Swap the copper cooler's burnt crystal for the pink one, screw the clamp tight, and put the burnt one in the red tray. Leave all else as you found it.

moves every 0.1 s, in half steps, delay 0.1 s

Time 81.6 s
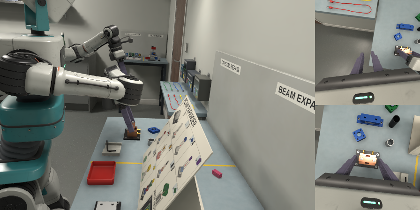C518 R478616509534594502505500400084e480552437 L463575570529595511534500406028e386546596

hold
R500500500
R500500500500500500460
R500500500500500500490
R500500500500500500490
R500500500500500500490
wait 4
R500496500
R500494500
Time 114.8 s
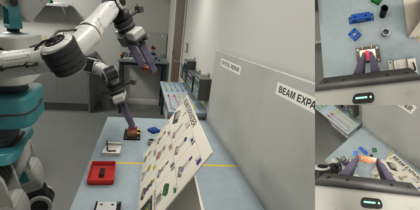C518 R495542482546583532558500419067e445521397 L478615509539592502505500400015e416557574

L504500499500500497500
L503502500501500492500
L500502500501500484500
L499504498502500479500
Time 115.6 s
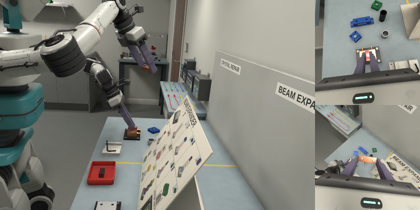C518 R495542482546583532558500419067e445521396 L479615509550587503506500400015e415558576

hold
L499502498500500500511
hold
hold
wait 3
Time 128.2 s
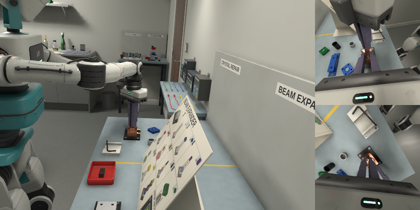C518 R478611504500600500428500569009e451539433 L478608514504564424400500495019e403567587

R500500500500550500500 L493456568506488508500
R500500500500592500500 L489460576515474516506
R500500500500610500500 L484472579525454526500
R500500500500616500500 L477484580532436533500
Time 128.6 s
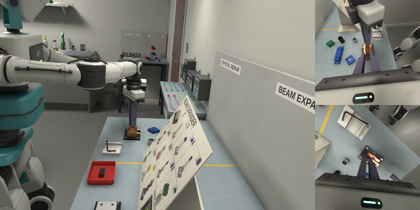C518 R478611504500600500457500590009e451539433 L476599528508569428401494484019e399561595

R500500500500616500500 L474488579532426533500
R500500500500616500500 L476486581532422529500
R500500500500616500500 L476486581530418523500
R500500500500614500500 L476486581525414516500
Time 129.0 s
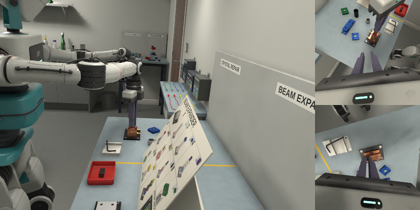C518 R478611504500600500543500590009e451540434 L471595546521587455427484433025e389551606

R500500500500614500500 L476484581522414509500
R500500500500616500500 L476484578521418504500
R500500500500616500500 L481486562516432501500e483478510
R500500500500616500500 L487490542510452497500
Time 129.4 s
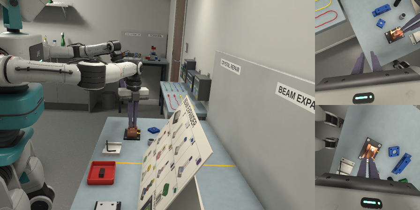C518 R478611504500600499597500524009e451540434 L466592564532594490484495401025e382544611

R500500500500616500500 L492496523506476498500
R500500500500616500500
R500500500502616499500
R500500500502616499500
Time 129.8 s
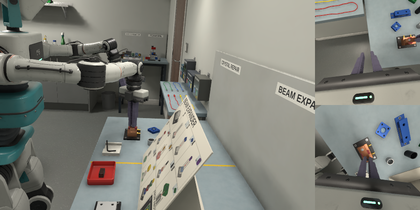C518 R478611504500600499580500440009e451539434 L464590570535594502506500400025e381542612

R500500500500616500500
R500500500500616500500
R500500500500616500500
R500500500501614502500
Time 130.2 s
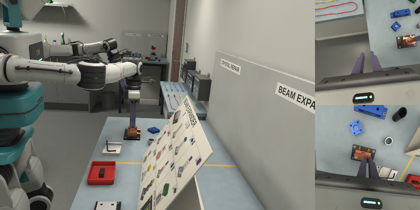C518 R478611504500600500503500400009e451540434 L464590570534594502506500400025e381542612

R500500500500614500500e501492502
R500500500500616500500 Le500498500
R500500500500616500500e500502500
R500500500500608500500 L500498500500498500500
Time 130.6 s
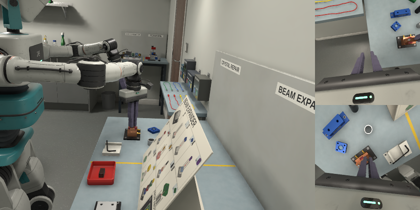C518 R478611504500600500425500434009e451539434 L464591570534594502506500400025e381543612

R500500500500568500500
hold
hold
R500500500500500500500
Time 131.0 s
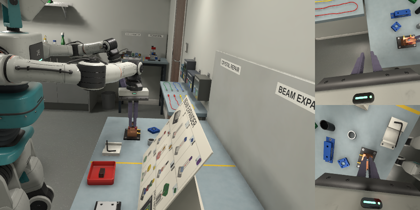C518 R478611504500600500402500480009e451540433 L464590570534594502507500400025e381542612

hold
R500500500500500500510
R500500500500500500507
hold
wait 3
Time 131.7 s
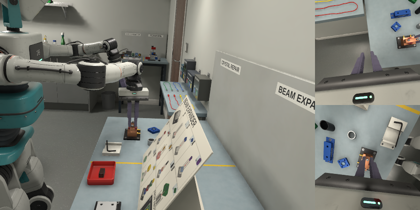C518 R478611504500600500402500480016e451540434 L464590570534594502507500400025e381542612

R500500500500492500500
R500500500500452500500
R500500500500408500500
R500500500500388500500
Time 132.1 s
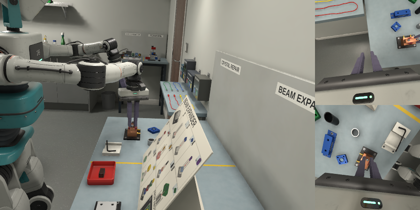C518 R478611504500600500410500456016e451540434 L464590570534594502507500400025e381542612

R500500500500384500500
R500500500500384500500
R500500500500384500500
R500500500500384500500
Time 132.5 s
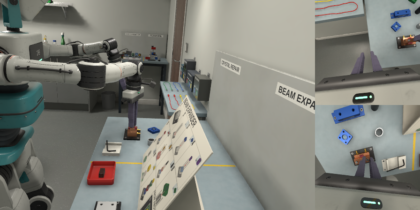C518 R478611503500600500477500403016e451540434 L464590570534594502507500400025e381542612

R500500500500384500500
R500500500500384500500
R500500500500384500500
R500500500500384500500
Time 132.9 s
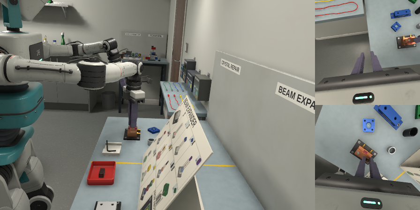C518 R478611503500600500561500421016e451539434 L464590570534594502507500400025e381542612

R500500500500384500500
R500500500500384500500
R500500500500384500500
R500500500500386500500
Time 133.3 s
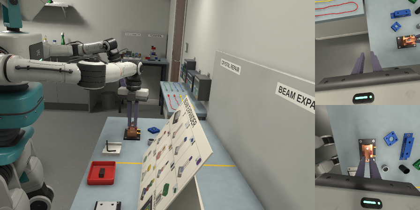C518 R478611503500600499600500498016e451539434 L464590570534594502507500400025e381542612

R501500502500386500500
R500500500500384500500
R500500500500384500500
R500500500500384500500
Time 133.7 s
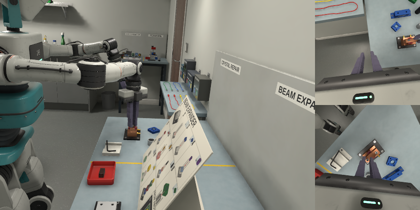C518 R478611504500600500565500576016e451539434 L464590570534594502507500400025e381542612

R500500500500384500500
R500500500498384501500
R500500500498384501500
R500500500500384500500
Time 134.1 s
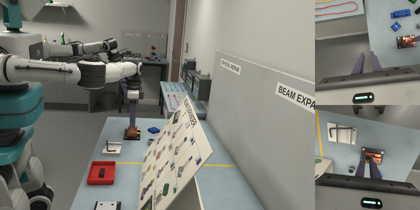C518 R478611504500600500482500598016e451539434 L464590570534594502507500400025e381542612

R500500500500394500484
R500500500500434500500
hold
R500500500500496500500
